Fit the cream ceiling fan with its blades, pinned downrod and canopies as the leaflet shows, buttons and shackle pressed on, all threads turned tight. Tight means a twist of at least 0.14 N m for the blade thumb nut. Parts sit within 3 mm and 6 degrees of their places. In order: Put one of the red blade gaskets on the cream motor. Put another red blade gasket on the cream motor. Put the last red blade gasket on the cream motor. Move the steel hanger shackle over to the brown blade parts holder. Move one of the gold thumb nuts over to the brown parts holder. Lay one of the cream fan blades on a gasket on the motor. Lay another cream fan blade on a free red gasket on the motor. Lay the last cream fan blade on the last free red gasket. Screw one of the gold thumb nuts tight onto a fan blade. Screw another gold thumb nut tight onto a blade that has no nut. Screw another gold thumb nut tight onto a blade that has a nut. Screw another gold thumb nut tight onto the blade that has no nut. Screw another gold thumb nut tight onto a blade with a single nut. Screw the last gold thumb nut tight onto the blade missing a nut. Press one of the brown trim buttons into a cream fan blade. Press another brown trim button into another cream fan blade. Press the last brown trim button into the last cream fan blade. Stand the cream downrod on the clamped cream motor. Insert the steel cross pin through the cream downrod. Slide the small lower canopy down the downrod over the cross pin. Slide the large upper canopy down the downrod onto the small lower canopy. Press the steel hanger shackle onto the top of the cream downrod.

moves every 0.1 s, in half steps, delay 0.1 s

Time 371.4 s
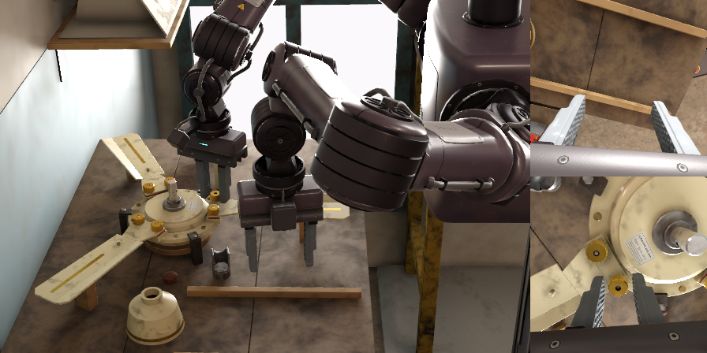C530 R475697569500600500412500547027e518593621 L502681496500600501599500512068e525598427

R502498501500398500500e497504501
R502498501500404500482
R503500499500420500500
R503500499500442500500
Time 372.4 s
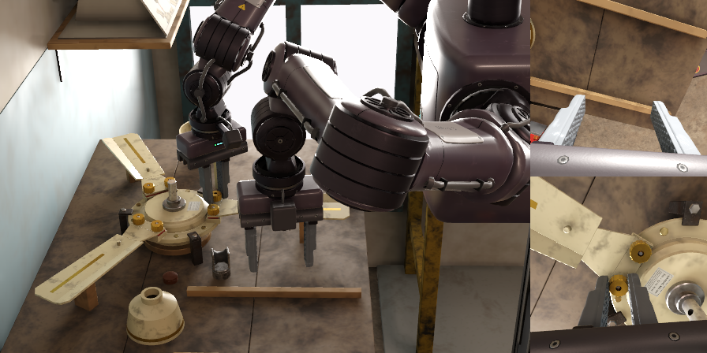C530 R475697569500600500415500447018e518591620 L502681496500600501599500512068e525598427

R502498501500524500500
R502498501500554500500
R502498501500580500500
R502498501500598500500
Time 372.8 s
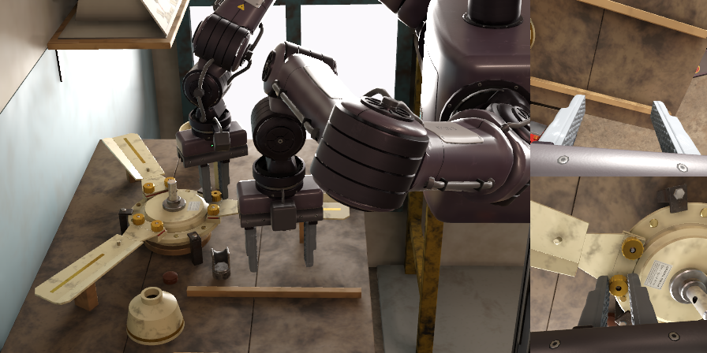C530 R475697569500600500406500465018e518593621 L502681496500600501599500512068e525598427

R502498501499606502500
R502498501499606502500e495520509
R502498501500608500500
R502498501500608500500
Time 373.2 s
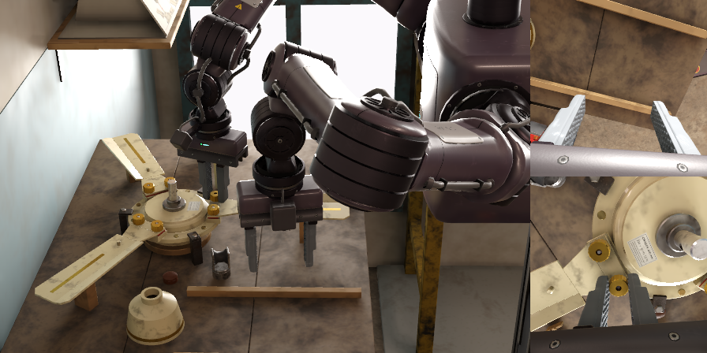C530 R475697569500600500409500542018e517598624 L502681496500600501599500512068e525598427

R502498501500606500500
R502498501500606500500
R502498501500608500500e495514502
R502498501500608500500e497498496
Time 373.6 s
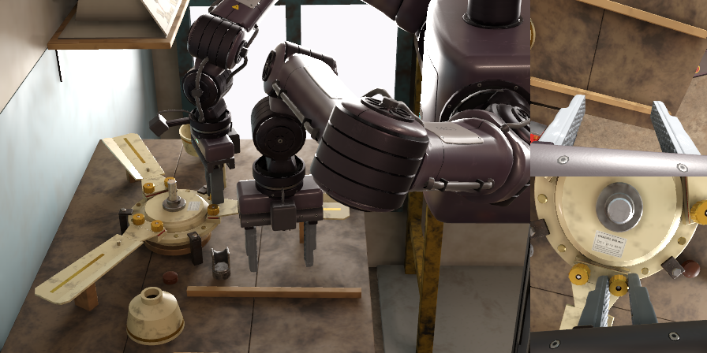C530 R475697569500600500479500598018e516603626 L502681496500600501599500512068e525598427

R502498501500608500500
R502498501500608500500e498498495
R502496501500608500500e499492493
R502496501500608500500e497500496
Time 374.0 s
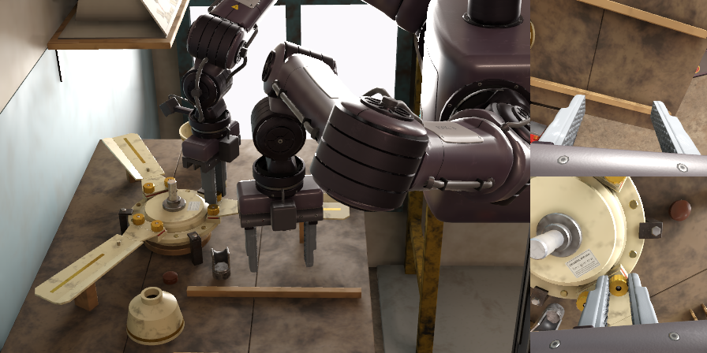C530 R475697569500600500558500581018e516603626 L502681496500600501599500512068e525598427

R502496501500608500500e498498495
R502496501500606500500
R502496501500608500500e497502496
R502496501500608500500e498496495
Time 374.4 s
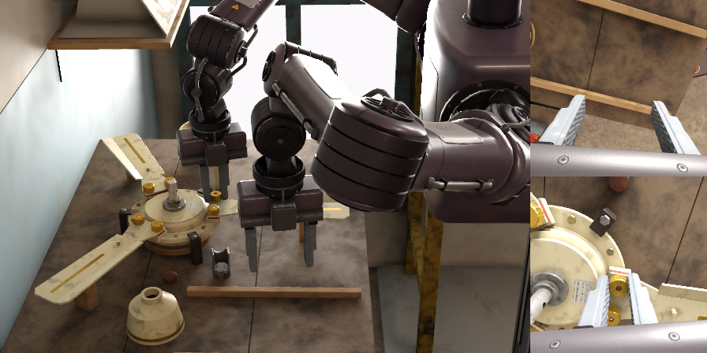C530 R475697569500600500599500512018e516604626 L502681496500600501599500512068e525598427

R502496501500606500500e497500494
R502496501500608500500e498498495
R502496501500608500500
R502496501500608500500e497502496
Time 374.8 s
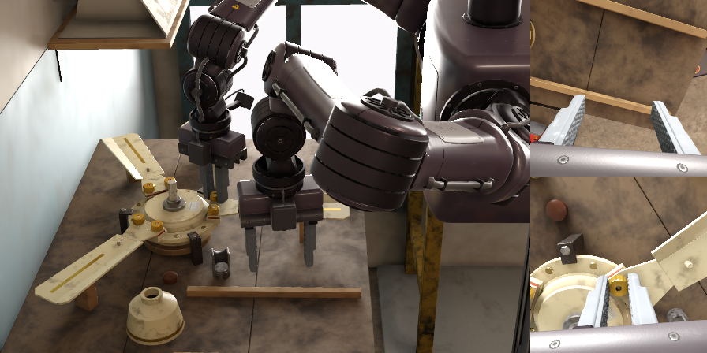C530 R475697569500600500576500435018e516603626 L503681496500600501599500512068e525598427

R502496501500608500500e498494492
R502496501500604500510
R502496501500586500500
R502496501500564500500
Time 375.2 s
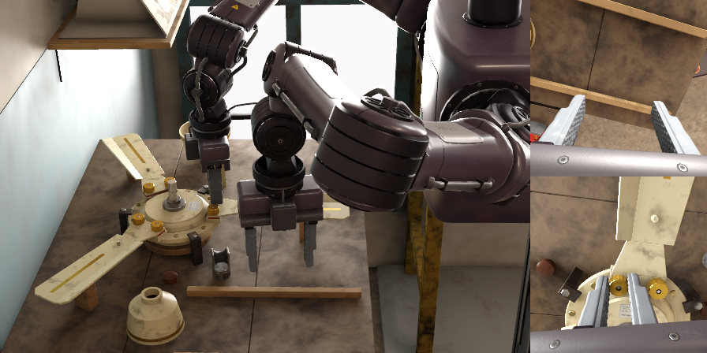C530 R475697569500600500515500401018e516604627 L502681496500600501599500512068e525598427

R502496501500536500500e497502496
hold
hold
hold
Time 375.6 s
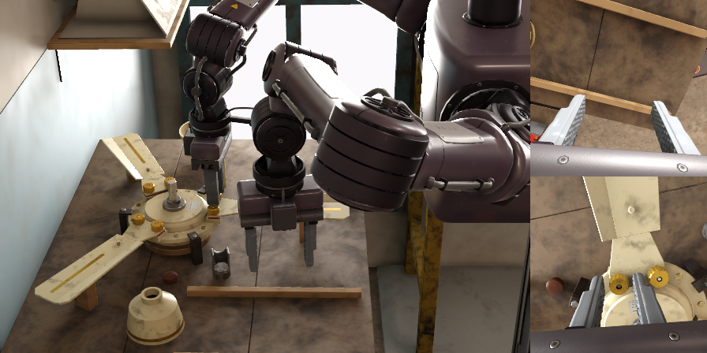C530 R475696569500600500484500401028e516605627 L503681496500600501599500512068e525598427

hold
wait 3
R502498501500496500500
R502498501500476500500
R502498501500452500500
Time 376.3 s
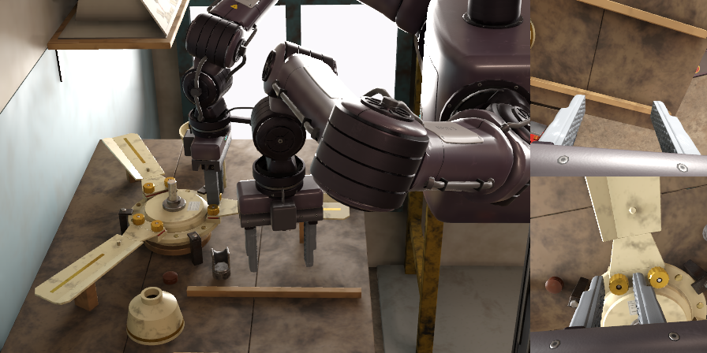C530 R475696569500600500488500401028e515605627 L502681496500600501599500512068e525598427

R502498501500428500500
R502500501500408500500e501480489
R502500501500400500500
R502498501500398500500
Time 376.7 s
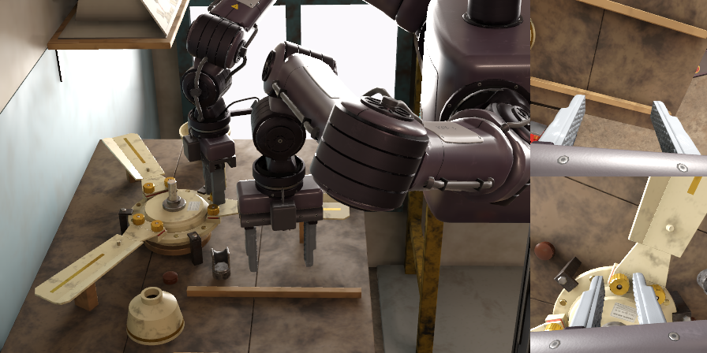C530 R475697569500600500546500411028e516603626 L502681496500600500599500512068e525598427

R504498500500400500500e502480488
R504498502500400500500
R502498501500398500500e503478486
R502500501500398500500
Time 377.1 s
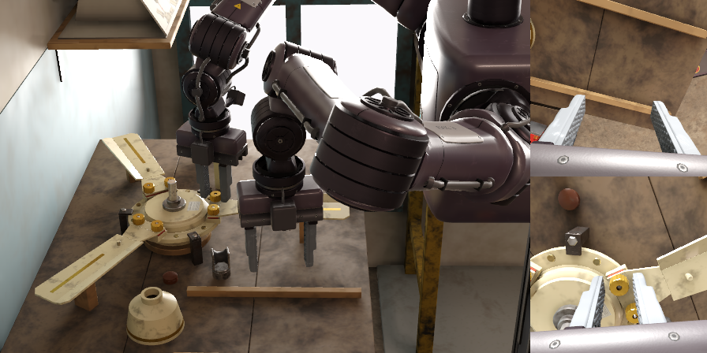C530 R475696569500600500592500460028e517598624 L502681496500600501599500512068e525598427

R502498501500400500500
R502498501500400500500
R502498501500398500500e500492491
R502500501500398500500
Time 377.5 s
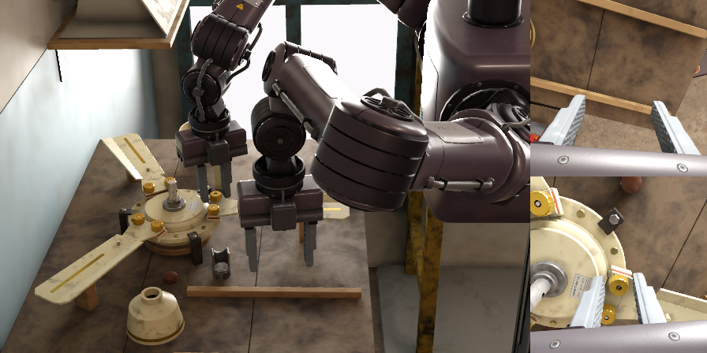C530 R475696569500600501593500536028e518594621 L502681496500600501599500512068e525598427

R503498499500398500500e496504498
R502498501500400500500
R502500501498400499500e497504501
R502498501498398499500
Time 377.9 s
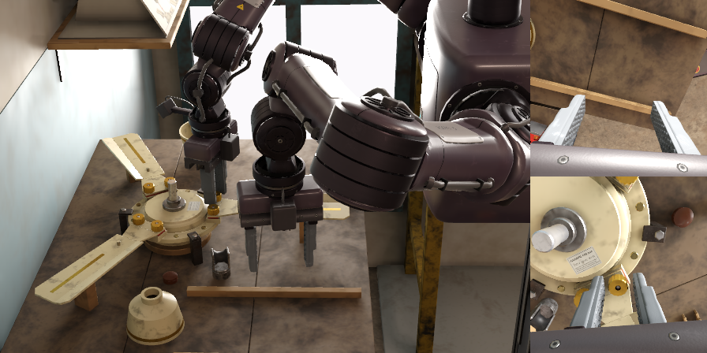C530 R475697569500600501541499591028e518593621 L502681496500600501599500512068e525598427

R502498501499398502500e499504502
R502498501499400502500
R504500502500400500500e497502496
R502498501500398500500e498502499
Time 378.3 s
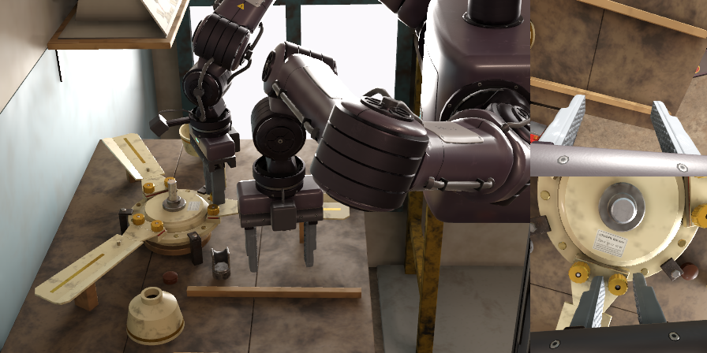C530 R475696569500600500456500590028e518593621 L502681496500600501599500512068e525598427

R502500501500398500500e496506500
R502500501500400500500e496504498
R502498501500400500500e498504499
R502498501500398500500e498502499
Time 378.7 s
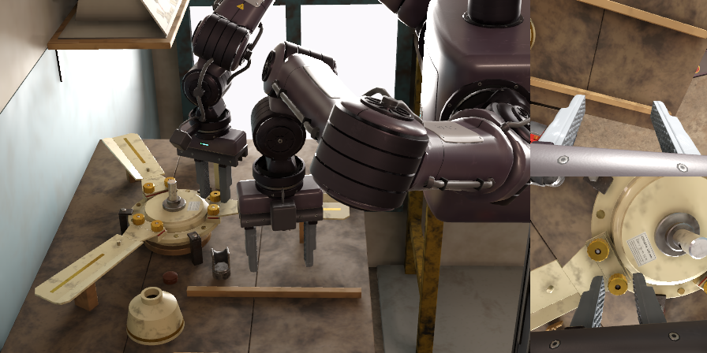C530 R475697569500600500406500533028e518593621 L502681496500600501599500512068e525598427

R503498499500398500500
R503498499500402500481e496502498
R502498501500418500500
R502500501500440500500
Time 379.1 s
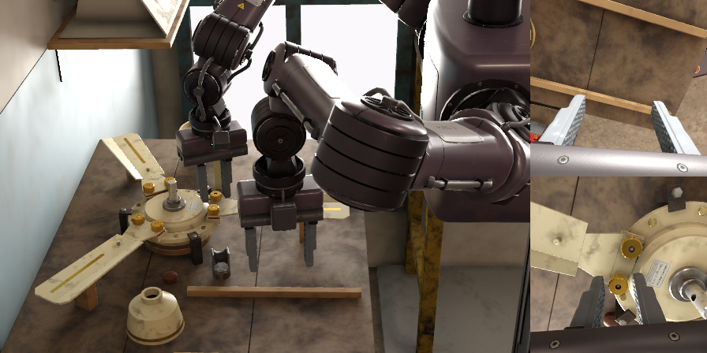C530 R475696569500600500409500460028e518593621 L502681496500600501599500512068e525598427

R502500501500468500500
hold
hold
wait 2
R502500501500522500500
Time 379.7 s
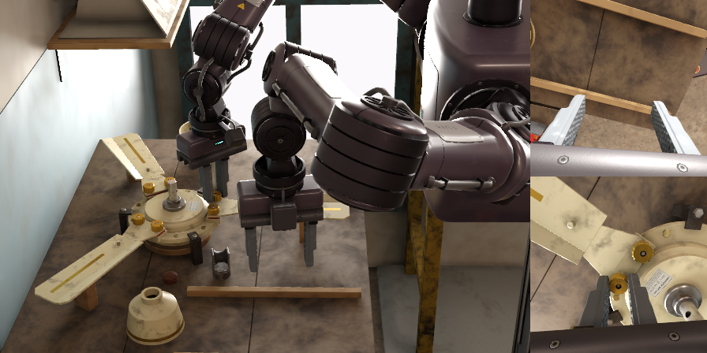C530 R475696569500600500419500442018e518592621 L503681496500600501599500512068e525598427

R502500501500550500500
R502500501500574500500
R502500501499592502500
R502500501499600502500
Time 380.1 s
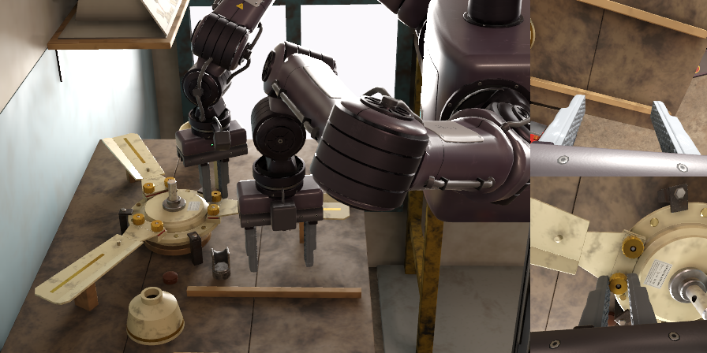C530 R475696569500600500407500464017e518595622 L502681496500600501599500512068e525598427

R502500501500602500500
R500500500500602500500e494520506
R500498500500600500500
R500498500500600500500
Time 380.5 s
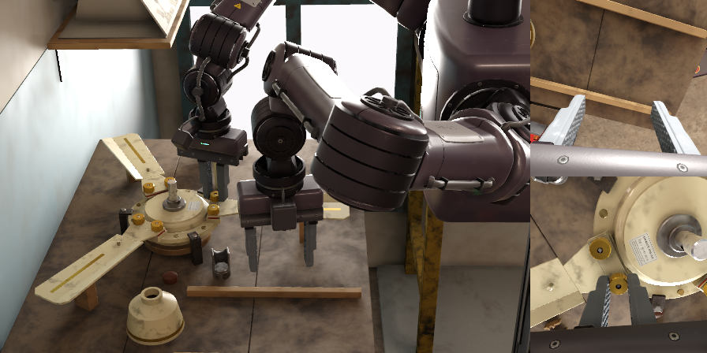C530 R475696569500600500412500548017e517600625 L503681496500600501599500512068e525598427

R500498500499602502500
R500498500499602502500e496512503
R499498502502602501500e498494495
R499498502502600501500
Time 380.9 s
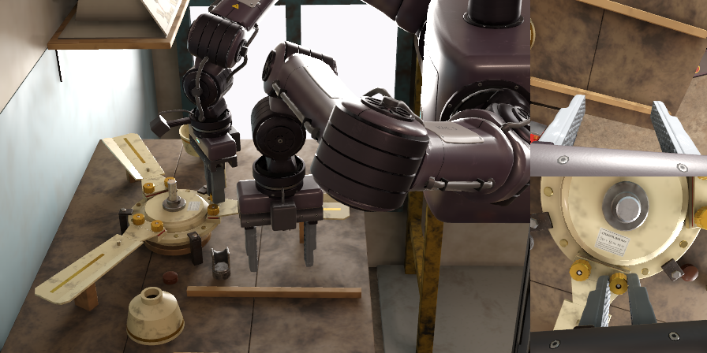C530 R475696569500600500462500593017e516604627 L502681496500600501599500512068e525598427

R499498502502600501500e497500496
R499498502500602500500e499492493
R499498502502602501500
R501498503502602501500e498496495
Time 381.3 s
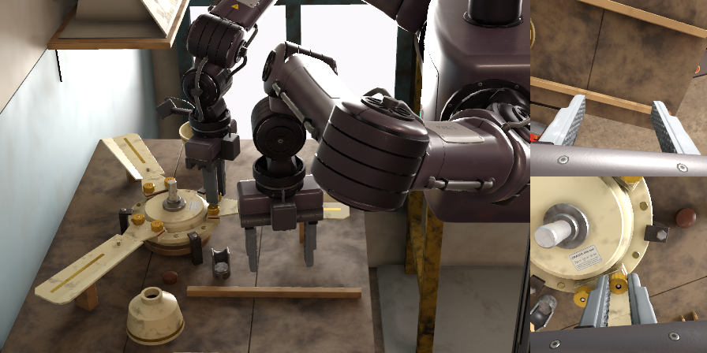C530 R475697569501600500547500588017e516603626 L503681496500600501599500512068e525598427

R501498503502600501500
R501498503502600501500e499498497
R501498503500602500500e500496496
R501498503500602500500
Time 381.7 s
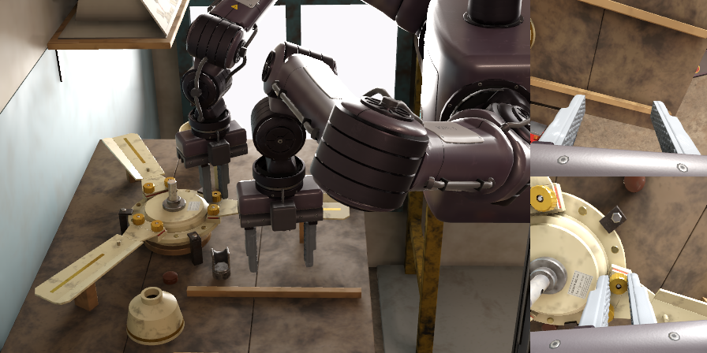C530 R475697569501600500595499530017e516603626 L502681496500600501599500512068e525598427

R501498503502602501500e497498496
R501498503502602501500e498494495
R501498503500602500500e498502499
R503498504500600500500e499498497
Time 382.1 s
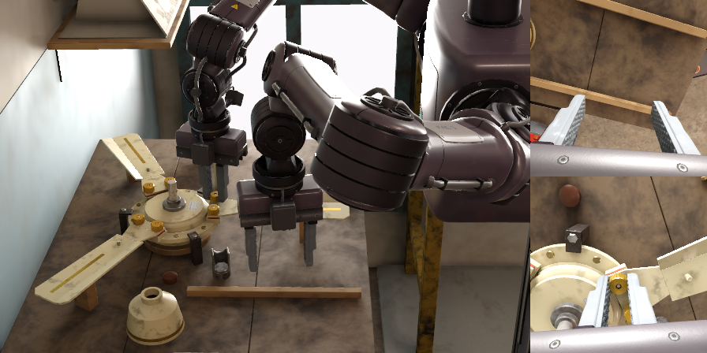C530 R475697569500600500593500463017e516603626 L502680496500600501599500512068e525598427

R503498504500600500500
R504498502500602500500e497512501
R504498502500598500510
R504498502500582500500
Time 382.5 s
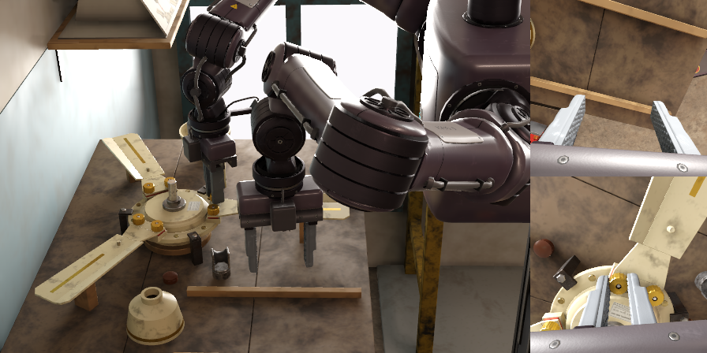C530 R475697569500600500531499405017e516604627 L502681496500600501599500512068e525598427

R504498502500560500500
R502498501500532500500
hold
hold
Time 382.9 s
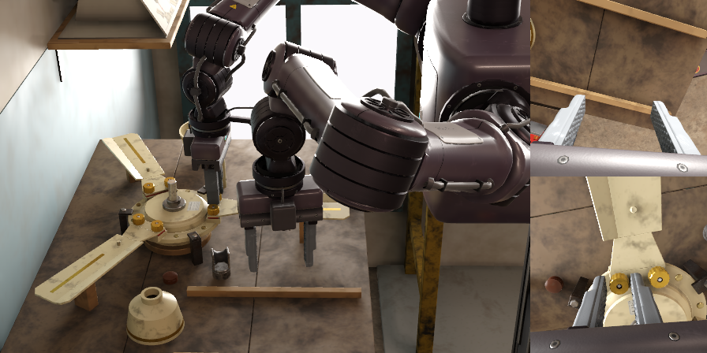C530 R475697569500600500485500401027e515607628 L502681496500600501599500512068e525598427

R503500499500500500500
hold
R502498501
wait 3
R502498501500476500500
